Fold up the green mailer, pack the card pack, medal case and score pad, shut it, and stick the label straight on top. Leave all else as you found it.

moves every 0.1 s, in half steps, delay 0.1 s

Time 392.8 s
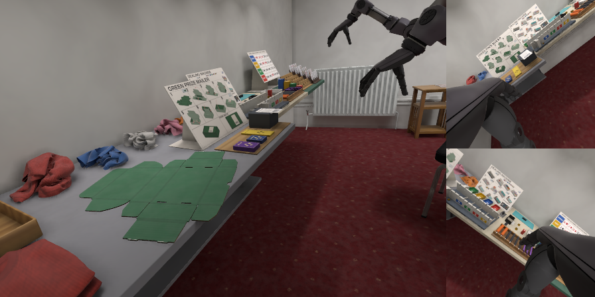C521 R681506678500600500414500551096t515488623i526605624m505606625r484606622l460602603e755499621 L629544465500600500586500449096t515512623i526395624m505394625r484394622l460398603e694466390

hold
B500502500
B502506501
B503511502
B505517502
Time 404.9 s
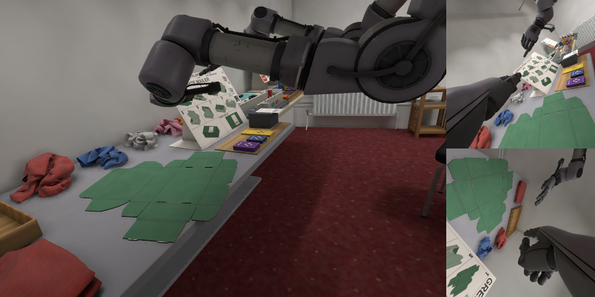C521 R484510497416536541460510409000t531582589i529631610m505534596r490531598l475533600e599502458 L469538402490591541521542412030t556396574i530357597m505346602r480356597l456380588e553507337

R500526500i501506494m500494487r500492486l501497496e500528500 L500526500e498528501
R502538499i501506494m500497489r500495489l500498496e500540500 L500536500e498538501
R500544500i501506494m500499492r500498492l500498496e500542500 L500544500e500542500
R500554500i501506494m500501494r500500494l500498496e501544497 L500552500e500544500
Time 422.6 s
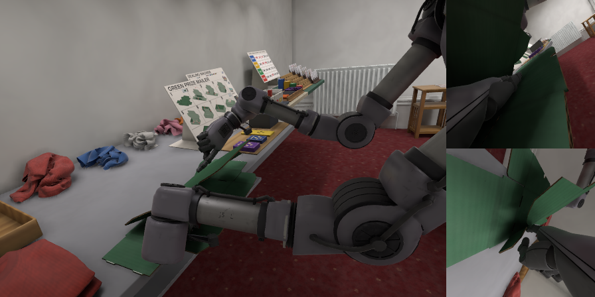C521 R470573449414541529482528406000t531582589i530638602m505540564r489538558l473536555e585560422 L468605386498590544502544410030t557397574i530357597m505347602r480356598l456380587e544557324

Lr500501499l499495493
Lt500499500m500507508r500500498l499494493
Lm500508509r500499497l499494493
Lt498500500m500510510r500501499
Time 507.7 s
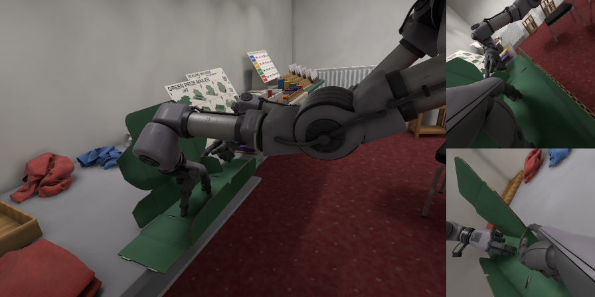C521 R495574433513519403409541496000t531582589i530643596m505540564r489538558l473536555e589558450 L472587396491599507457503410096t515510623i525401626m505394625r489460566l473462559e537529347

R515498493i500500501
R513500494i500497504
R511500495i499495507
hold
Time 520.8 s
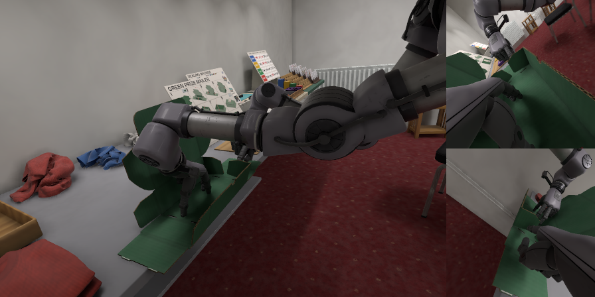C521 R511588447492600504437498423000t531582589i530643598m505540564r489538558l473536555e599567439 L471587396491599507457502410096t515510623i525401626m505394625r489460566l473462559e537529347

R527506501491516489500
R513504499496506495500
hold
R504500498
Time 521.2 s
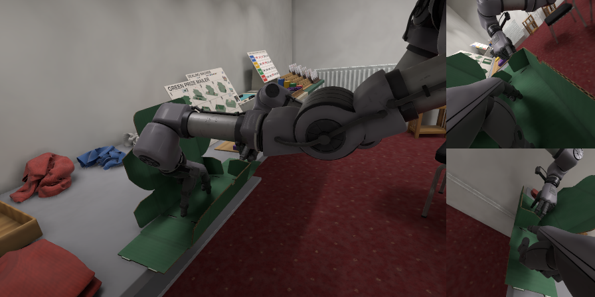C521 R515589447497600500431498428000t531582589i530643598m505540564r489538558l473536555e602568440 L472587396491599507457503410096t515510623i525401626m505394625r489460566l473462559e537529347

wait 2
R504502498
hold
Lt501498500
R521506497494508507500
R546510495485518515500
R567512492480522518500 Lt501497501
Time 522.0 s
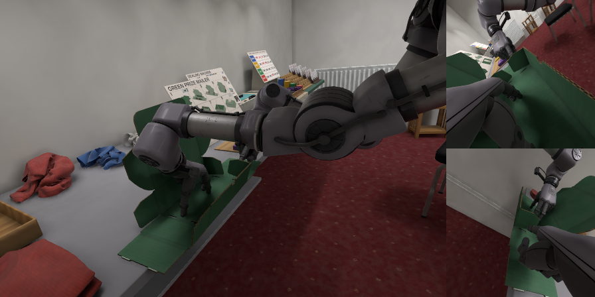C521 R516589447493600498428494431000t531582589i530643598m505540564r489538558l473536555e611569443 L471587396491599507457502410096t516510623i525400626m505394625r489460566l473462559e537529347

R568512489478522519500
R564514476478524523500
R558518459480526524500
R553520443484526523500
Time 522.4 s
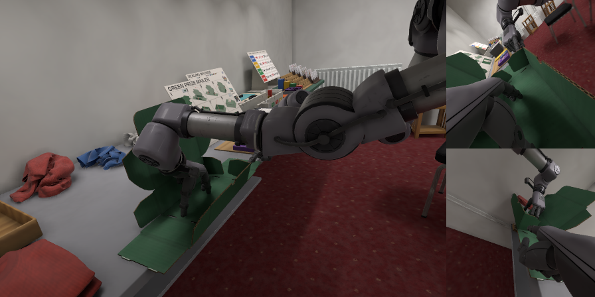C521 R529591443477596486420473446000t531582589i530643598m505540564r489538558l473536555e638569447 L472587396491599507457503410096t515511623i525401626m505394625r489460566l473462559e537529346

R549524434484526523500
R518526428488520518500 Lt501497500
R477530420493514514500
R460518439497508508500
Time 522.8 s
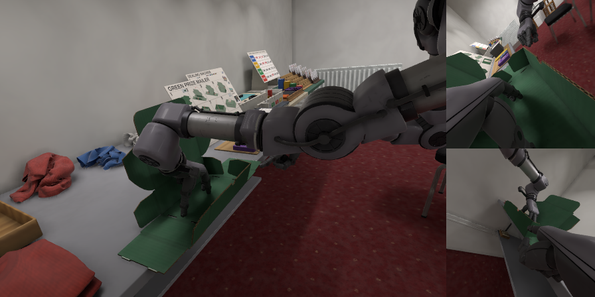C521 R534596429461590482418457463000t531582589i530643598m505540564r489538558l473536555e648573422 L472587396491599507457503410096t515511623i525401626m505394625r489460566l473462559e537529347

R473500475
R485488507
R486488513
R487490510
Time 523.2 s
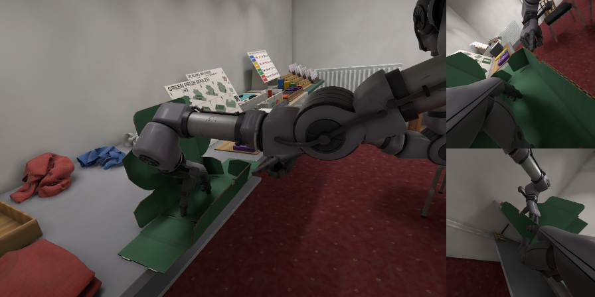C521 R527596424458589482418454465000t531582589i530643598m505540564r489538558l473536555e641575417 L471587396491599507457502410096t515510623i525401626m505394625r489460566l473462559e537529347

R487492510
R488496508i501505493
R490498507
R495498504i501505493
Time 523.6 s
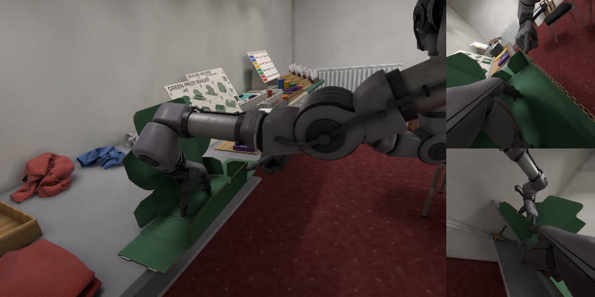C521 R523594426458589482418455465000t531582589i531645595m505540564r489538558l473536555e638575420 L471587396491599507457502410096t515510623i525401626m505394625r489460566l473462559e537529347

R497500503i501505493
Ri501505493
Ri501504493
R505500498
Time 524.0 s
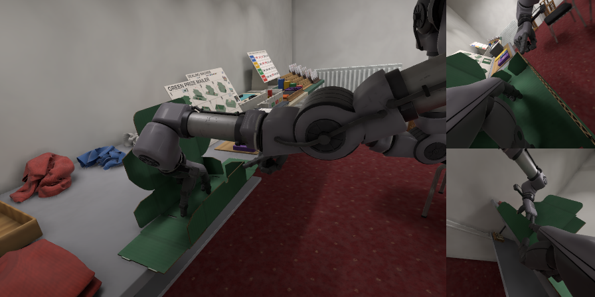C521 R523594427458589482418455465000t531582589i531650588m505540564r489538558l473536555e637575420 L471587396491599507457502410096t515510623i525401626m505394625r489460566l473462559e537529347

R511500495i500498503
R518504492i499492510
R522508490i499493510
R518508492i499489513
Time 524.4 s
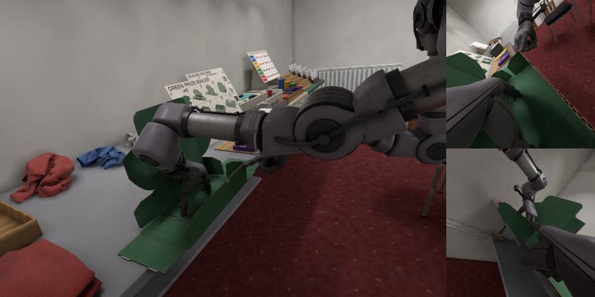C521 R525594426458589482418454465000t531582589i531649589m505540564r489538558l473536555e640575419 L471587396491599507457502410096t516510623i525401626m505394625r489460566l473462559e537529347

hold
Ri498488514
Ri498488514
hold
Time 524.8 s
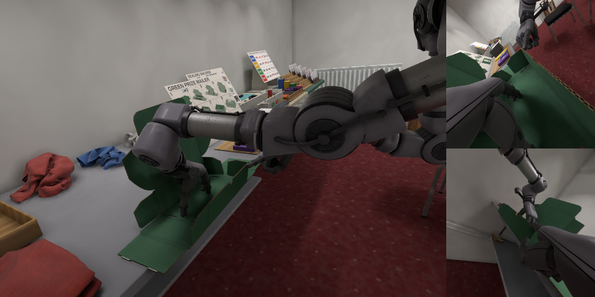C521 R525593425457588481419453465000t531582589i531647591m505540564r489538558l473536555e641575419 L471587396491599507457502410096t516510623i525401626m505394625r489460566l473462559e537529347

Ri498488513 Lt500498501
Ri498487514
hold
Ri498486514
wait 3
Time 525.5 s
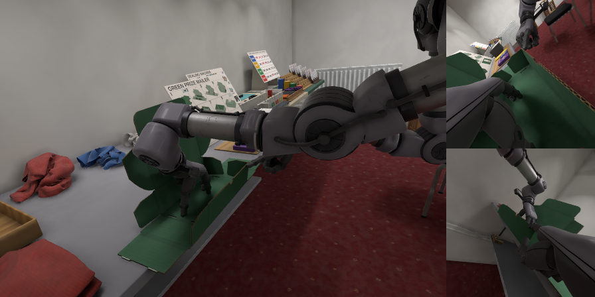C521 R525593425456588481420452465000t531582589i531646593m505540564r489538558l473536555e641575419 L471587396491599507457502410096t515510623i525401626m505394625r489460566l473462559e537529347

Ri498488513
hold
Ri499489512
Ri498488513
Ri498486514
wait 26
R517504494
R528500494502502495500
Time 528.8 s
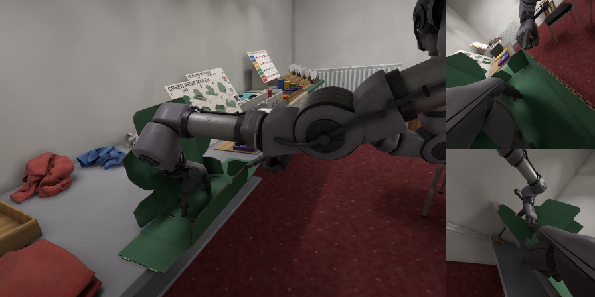C521 R525593425456588481420452465000t531582589i531645594m505540564r489538558l473536555e642575418 L471587396491599507457502410096t515510623i525401626m505394625r489460566l473462559e537529347

R539520513499502503500i498487513
R545538537493502514500i500504497
R551556554489502520500i501509492
R551562560488504523500i501509491
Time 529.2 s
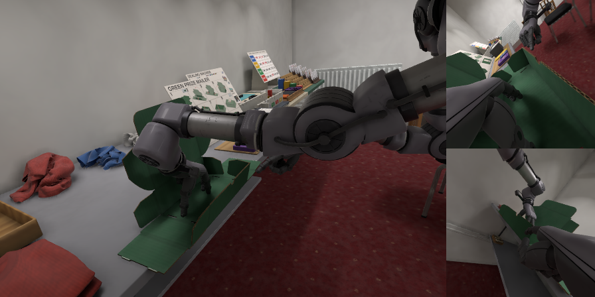C521 R533597429451584479422446467000t531582589i529636605m505540564r489538558l473536555e655570432 L471587396491599507457502410096t515510623i525401626m505394625r489460566l473462559e537529347

R541560556491504519500 Lt501498500
R528552549494504516500i500502497
R518548540493504514500
R512556545493504514500
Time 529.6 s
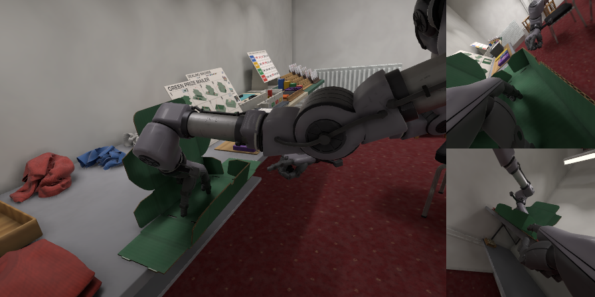C521 R539609440439575476430434473000t531582589i530642597m505540564r489538558l473536555e661562450 L471587396491599507457502410096t515510623i525401626m505394625r489460566l473462559e537529347

R501564552494502516500
R484544547495504513500
R468518532497504508500
R461506522499504503500
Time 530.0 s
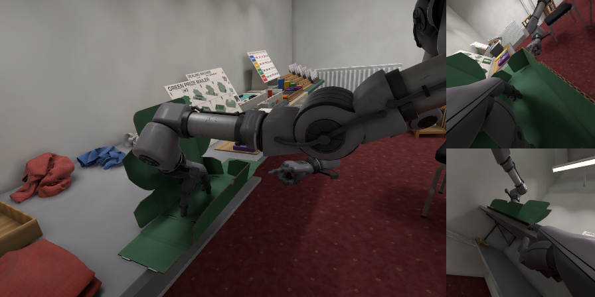C521 R537619450431568475436427478000t531582589i530643597m505540564r489538558l473536555e651563455 L471587396491599507457502410096t515510623i525401626m505394625r489460566l473462559e537529347

R458502519500504500500
R472484517501504497500
R492454512500502496500
R508436507503498492500
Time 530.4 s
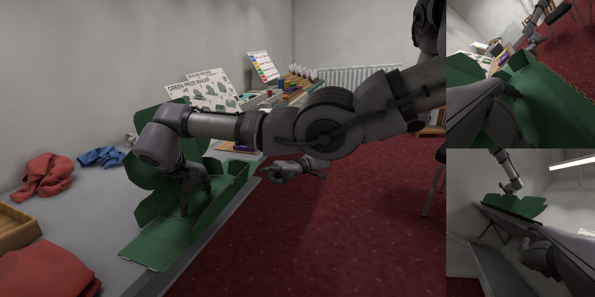C521 R529616454431568477435427479000t531582589i530643597m505540564r489538558l473536555e648563457 L471587396491599507457502410096t516510623i525401626m505394625r489460566l473462559e537529347

R507430501504494489500
R495424498505488487500i500501500
R484422498507484481500i500499502
R471416498510482478500
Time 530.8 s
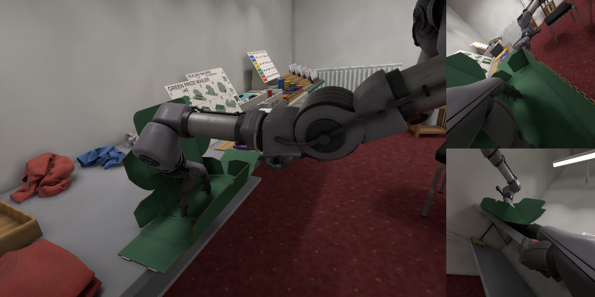C521 R529601455439575475431434472000t531582589i530642598m505540564r489538558l473536555e651559462 L471587396491599507457502410096t515510623i525401626m505394625r489460566l473462559e537529347

R461422496511484475500i500502498
R452428491511484475500i501505494
R449436483512484477500i501507491
R451446474513488479500i501506491
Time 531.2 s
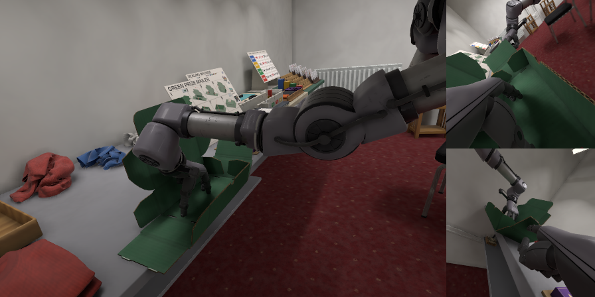C521 R519584453457587475425451456000t531582589i530644596m505540564r489538558l473536555e636562462 L471587396491599507457502410096t515510623i525401626m505394625r489460566l473462559e537529347

R454456461511492480500
R457470453508494483500i500500499
R458480451510496487500i500496504
R470492463507496490500i499493509
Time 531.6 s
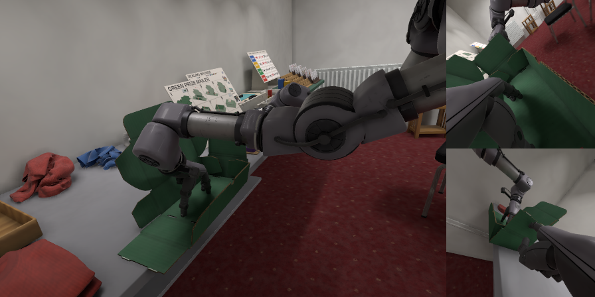C521 R510577445469593480422463450000t531582589i531646593m505540564r489538558l473536555e616568449 L471587396491599507457502410096t516510623i525401626m505394625r489460566l473462559e537529347

R487500482
R500504496i499495507
Ri499495506
Ri500498502
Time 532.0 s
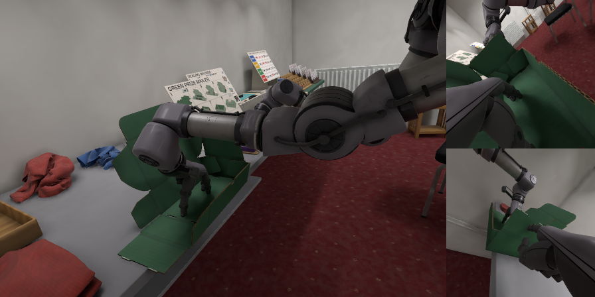C521 R508576443471594480422465449000t531582589i530641600m505540564r489538558l473536555e612568446 L471587396491599507457502410096t515510623i525401626m505394625r489460566l473462559e537529347

Ri500502498
Ri501506493
Ri501509488
hold
